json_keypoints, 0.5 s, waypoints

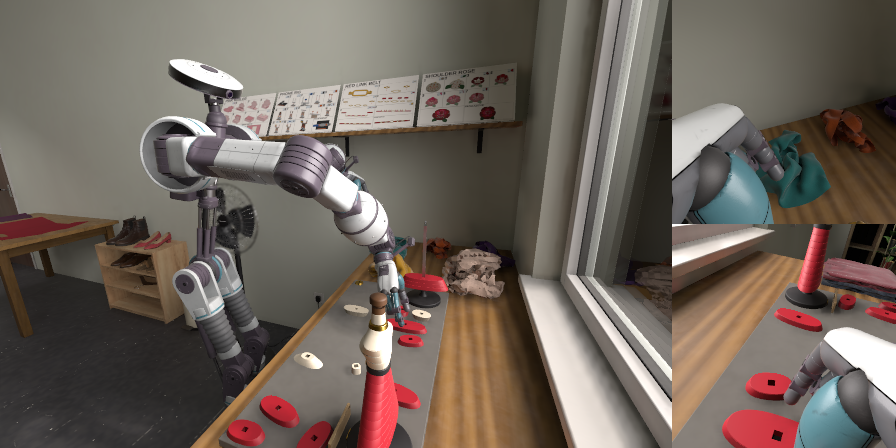R 708 -235 864, 37 -11 -92, -27 -96 0, 43, tips 22 15 153, 22 101 155, 9 55 93. L 572 243 1123, 38 -9 -92, -24 -97 0, 43, tips 22 -14 153, 22 -101 155, 9 -54 93. Base. Camera 639 -1113 1378, -14 96 -25, 99 14 -4
{"right": {"points": [663.5, -221.8, 974.9, 716.1, -204.7, 863.9, 699.1, -264.9, 864.2], "thumb": [21.7, 14.8, 153.3], "index": [21.6, 101.0, 154.9], "middle": [8.7, 54.5, 92.8]}, "left": {"points": [527.2, 254.3, 1233.9, 564.6, 212.7, 1123.2, 580.0, 274.0, 1123.4], "thumb": [21.7, -14.2, 153.2], "index": [21.6, -101.4, 154.6], "middle": [8.5, -54.4, 92.7]}, "base": [0.0, 0.0, 0.000]}

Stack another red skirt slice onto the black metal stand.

{"right": {"points": [665.5, -229.0, 964.0, 718.4, -212.2, 853.1, 701.4, -271.9, 853.4], "thumb": [21.7, 15.3, 153.3], "index": [20.9, 100.2, 154.8], "middle": [8.7, 54.2, 92.3]}, "left": {"points": [527.3, 254.9, 1233.5, 564.7, 213.4, 1122.8, 580.0, 274.3, 1122.9], "thumb": [21.6, -14.3, 153.2], "index": [21.5, -101.1, 154.6], "middle": [8.5, -54.6, 92.3]}, "base": [-0.1, 0.0, 0.000]}
